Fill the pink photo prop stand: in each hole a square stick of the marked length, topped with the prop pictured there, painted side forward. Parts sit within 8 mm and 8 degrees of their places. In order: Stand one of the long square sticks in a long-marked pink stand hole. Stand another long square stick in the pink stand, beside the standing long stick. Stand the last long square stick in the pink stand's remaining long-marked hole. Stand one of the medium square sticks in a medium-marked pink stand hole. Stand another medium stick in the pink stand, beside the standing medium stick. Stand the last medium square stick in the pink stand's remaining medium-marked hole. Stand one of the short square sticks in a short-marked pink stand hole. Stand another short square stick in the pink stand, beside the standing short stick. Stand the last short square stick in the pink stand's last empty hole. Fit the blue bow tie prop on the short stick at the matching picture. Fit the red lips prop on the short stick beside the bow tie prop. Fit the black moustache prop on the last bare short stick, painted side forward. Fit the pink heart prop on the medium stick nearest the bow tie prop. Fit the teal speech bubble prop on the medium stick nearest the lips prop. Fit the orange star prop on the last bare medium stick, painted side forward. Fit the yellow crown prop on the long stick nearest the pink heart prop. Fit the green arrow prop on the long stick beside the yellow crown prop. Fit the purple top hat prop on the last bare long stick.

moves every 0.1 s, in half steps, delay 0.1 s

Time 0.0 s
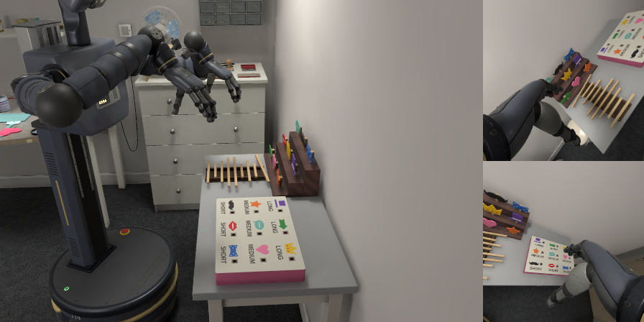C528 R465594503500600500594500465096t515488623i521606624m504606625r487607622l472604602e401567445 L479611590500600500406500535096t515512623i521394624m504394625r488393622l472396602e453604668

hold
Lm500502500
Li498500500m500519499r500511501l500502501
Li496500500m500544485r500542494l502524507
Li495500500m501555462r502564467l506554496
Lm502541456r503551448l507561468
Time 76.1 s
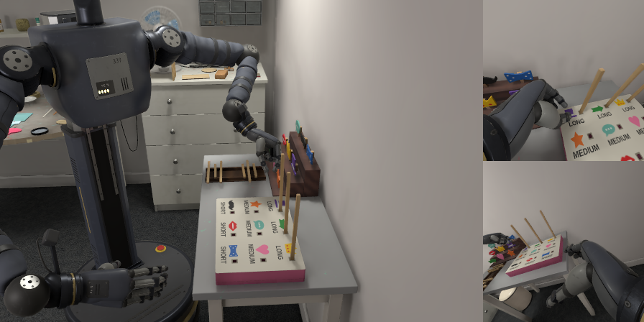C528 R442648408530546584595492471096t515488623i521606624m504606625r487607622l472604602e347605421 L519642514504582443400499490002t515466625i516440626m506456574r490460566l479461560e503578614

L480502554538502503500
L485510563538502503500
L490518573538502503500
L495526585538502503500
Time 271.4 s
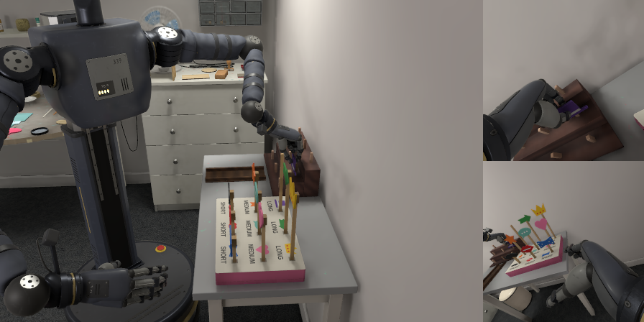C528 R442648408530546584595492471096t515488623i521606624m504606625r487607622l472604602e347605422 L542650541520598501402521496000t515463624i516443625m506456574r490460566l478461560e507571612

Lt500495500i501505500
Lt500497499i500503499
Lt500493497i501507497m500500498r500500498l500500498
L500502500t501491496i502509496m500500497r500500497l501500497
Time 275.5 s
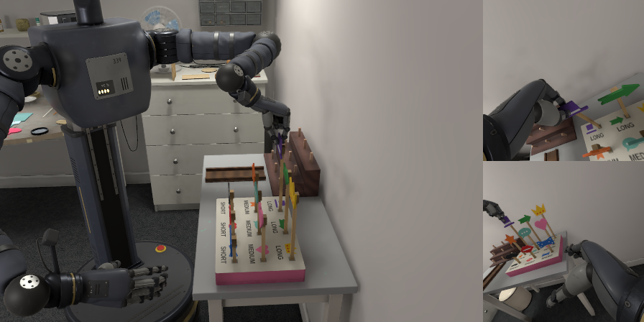C528 R442648408530546584595492471096t515488623i521606624m504606625r487607622l472604602e347605422 L525611493515599503402516487000t515460625i517445626m507454563r490457556l478459551e519560565

L500508502
hold
hold
L500502500
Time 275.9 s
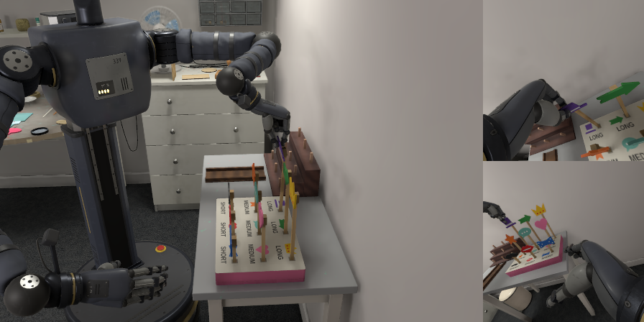C528 R442648408530546584595492471096t515488623i521606624m504606625r487607622l472604602e347605422 L525612494515599503402516487000t515460625i517446626m507454563r490457556l478459551e519561565

hold
hold
hold
hold
hold
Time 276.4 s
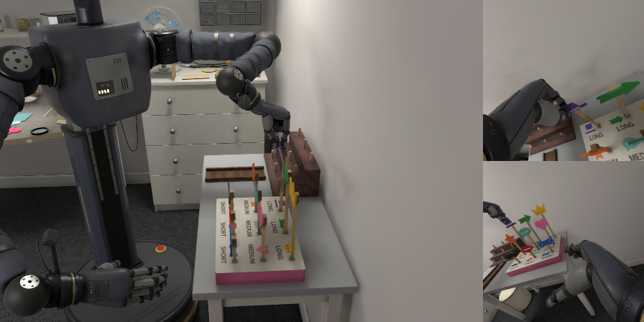C528 R442648408530546584595492471096t515488623i521606624m504606625r487607622l472604602e347605422 L525613493515599503402516487000t515461625i517446626m507454563r490457556l478459551e519561565

L500496500
L500488500e498484496
L500484500500498500500e500476498
L498484500t503490496e500480498
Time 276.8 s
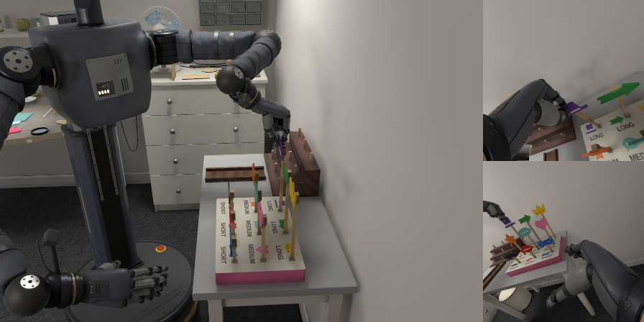C528 R442648408530546584595492471096t515488623i521606624m504606625r487607622l472604602e347605422 L525611494515599503402515486000t515460625i517446626m507454563r490457556l478459551e519558565

Le500488500
L500498500
hold
hold
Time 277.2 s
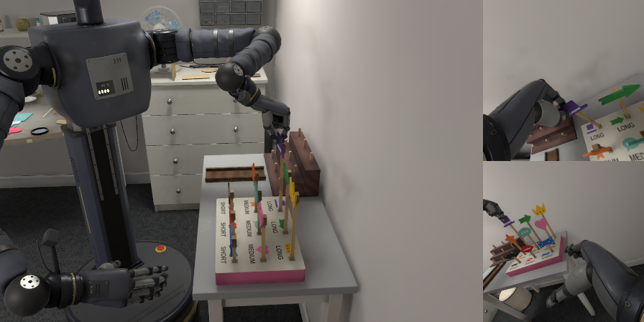C528 R442648408529546584595492471096t515488623i521606624m504606625r487607622l472604602e347605422 L525610493515599503402515486000t516460624i517446626m507454563r490457556l478459551e519557564

hold
L500498500500502502500
L502498500500506504500
L504498502501508508500
L504498502501510508500
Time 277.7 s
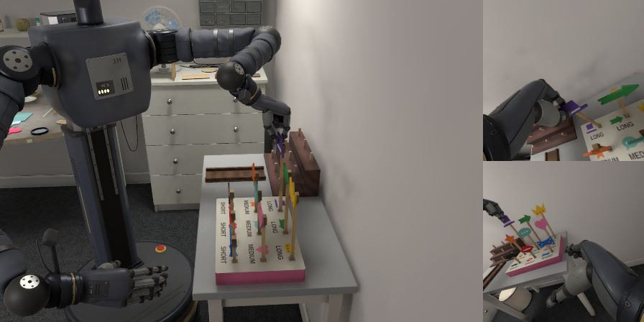C528 R442648408530546584595492471096t515488623i521606624m504606625r487607622l472604602e347605422 L525609493514599503402514488000t516460624i517446626m507454563r490457556l478459551e519556565

L504504502501508506500
L502512500500504504500t501490497
L500514500
L500514500
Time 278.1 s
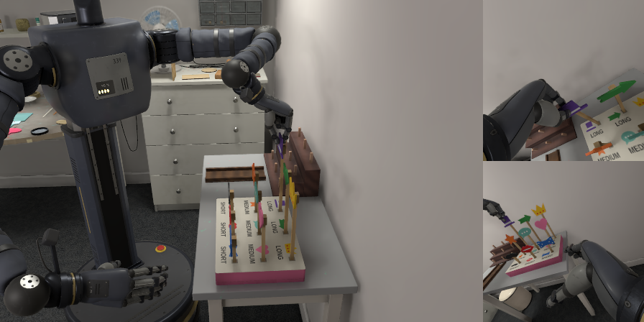C528 R442648408530546584595492471096t515488623i521606624m504606625r487607622l472604602e347605422 L525610493509600503401509493000t516460624i517446626m507454563r490457556l478459551e519557568

hold
hold
hold
hold
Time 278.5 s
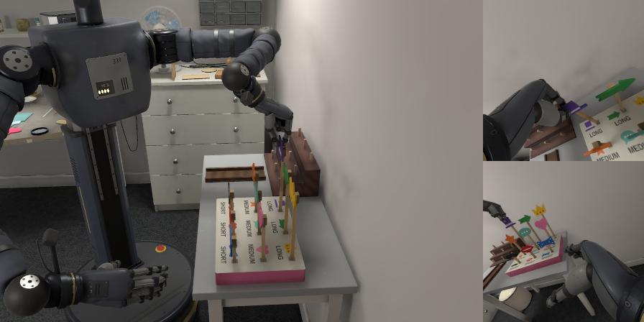C528 R442648408530546584595492471096t515488623i521606624m504606625r487607622l472604602e347605422 L525612493509600503401509493000t516460624i517446626m507454563r490457556l478459551e519558568

hold
L504508500500500504500
L508514499501500506500
L508516499501498508500
L504518502503498510500
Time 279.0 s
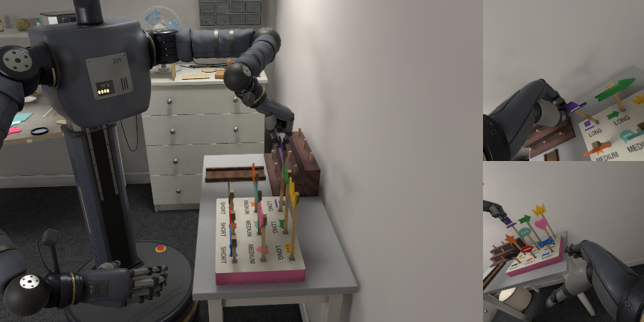C528 R442648408530546584595492471096t515488623i521606624m504606625r487607622l472604602e347605422 L526613493506600502400507493000t516460624i517446626m507454563r490457556l478459551e519558568

L500522502
L496520500
L496514500
hold
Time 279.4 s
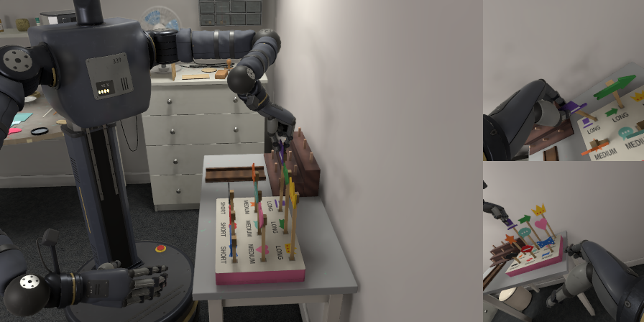C528 R442648408530546584595492471096t515488623i521606624m504606625r487607622l472604602e347605422 L526616493503600503400503493000t516460624i517446626m507454563r490457556l478459551e519559568

hold
hold
hold
L504504504
L506500503t501493498i501506498
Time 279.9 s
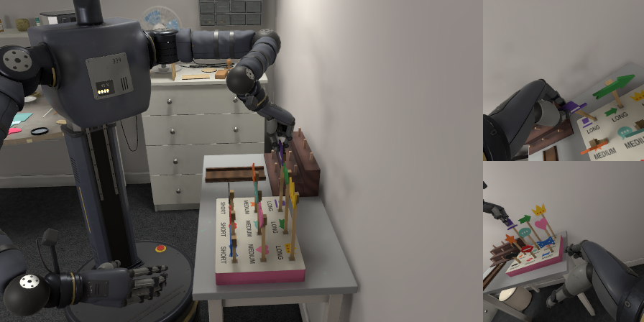C528 R442648408530546584595492471096t515488623i521606624m504606625r487607622l472604602e347605422 L526616493503600504400503493000t516460624i517446626m507454563r490457556l478459551e519559568

L506502503t500498499i500502499
L506502501t500501500i500499500
L504498502t500502500i500498500
L500496500t500503500i500497500
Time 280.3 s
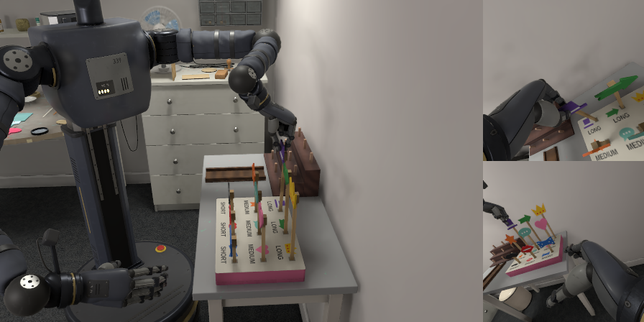C528 R442648408530546584595492471096t515488623i521606624m504606625r487607622l472604602e347605422 L527615494503600504400503493000t516462625i517444626m507454563r490457556l478459551e519559568

L500494500t500504500i499496500
L498494500t500505500i499495500m500502504r500502504l500501502
L496494500m500501504r500501503l500502505
L496492500m500500505r500502507l500501504
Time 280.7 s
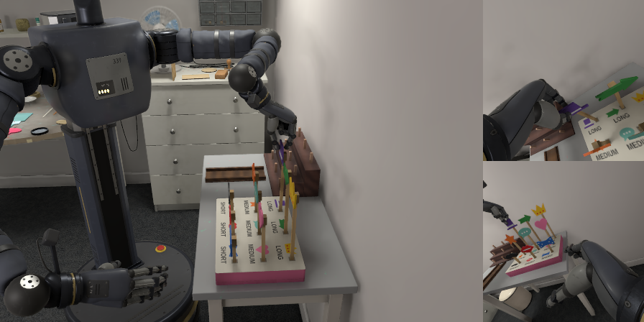C528 R442648408530546584595492471096t515488623i521606624m504606625r487607622l472604602e347605422 L527614494503600504400503493004t515467625i516440625m507456566r490458558l478460553e519559568

L496490500500500496500m500500503r500501504
L496484500499502492500m500502505l501500502e500488500
L496474500499502486500m500502505r500500502e500482498
L494464501496502482500m500500505r500500502
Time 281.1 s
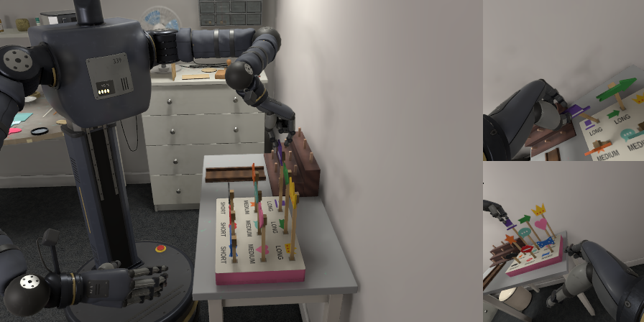C528 R442648408530546584595492471096t515488623i521606624m504606625r487607622l472604602e347605422 L526610494509600503401509493005t516468624i516439626m507457571r490459563l479460557e519556568

L494460501498504482500m500500502r500500502l500500502
L495458506499504486500t499504500i499496500m500499501r500500502
L492462525t499512500i499488500l500500502
L490468547500498504500t500512500i500488500r500501501
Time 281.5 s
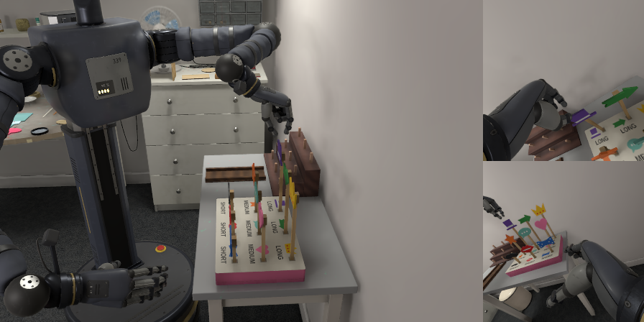C528 R442648408530546584595492471096t515488623i521606624m504606625r487607622l472604602e347605422 L525602496519598501402519496011t515472625i515434626m507457574r490459565l478460559e519553570

L488482571501496512500t500509500i500491500
L485494586501498516500e489496583
L485498584503498516500
L486498571503498516500
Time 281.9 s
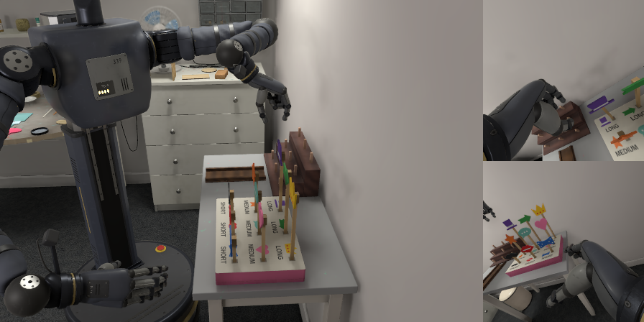C528 R442648409529546584595492471096t515488623i521606624m504606625r487607622l472604602e347605422 L522599511510599502401510494024t515480625i515426626m507456574r490460566l478460559e517553582

L490496549503498512500
L495498531
L497500514500500502500
L500500504500500502500
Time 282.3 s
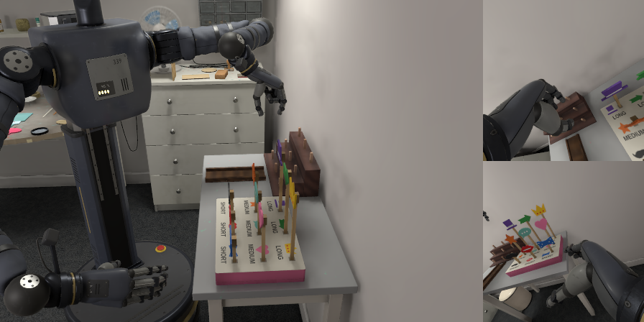C528 R442648408530546584595492471096t515488623i521606624m504606625r487607622l472604602e347605421 L520599521504600504400504493024t515481625i515426626m507456574r490460566l478460559e515554594

hold
L500500498
hold
hold
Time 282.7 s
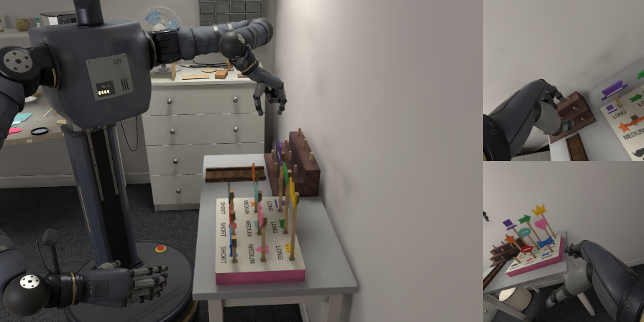C528 R442648408530546584595492471096t515488623i521606624m504606625r487607622l472604602e347605421 L520599521503600504400503493024t515481625i515426626m507456574r490460566l478460559e514554595

hold
hold
hold
hold
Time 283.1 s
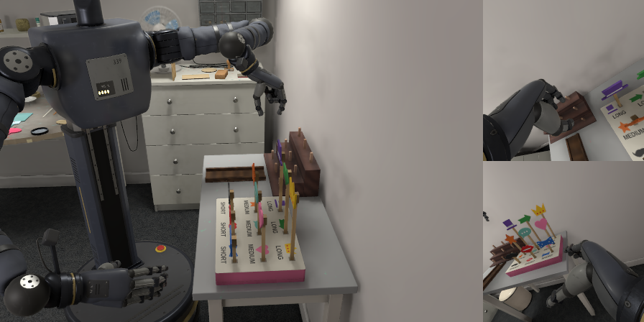C528 R442648408530546584595492471096t515488623i521606624m504606625r487607622l472604602e347605421 L520599521503600504400503493024t515481625i515426626m507456574r490460566l478460559e515554595

hold
hold
hold
hold
